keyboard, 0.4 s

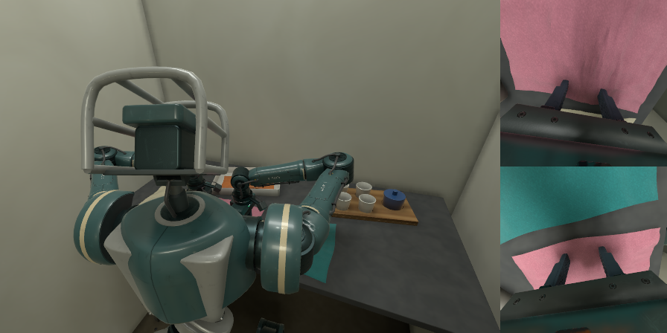R -56 621 659, -1 100 0, -43 -1 -90, 54. L -230 621 746, 0 100 0, -45 0 -89, 54. Base. Camera 635, -3 49 87, 100 6 0

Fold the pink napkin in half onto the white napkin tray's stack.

R> f2 x5 L> f2 x5
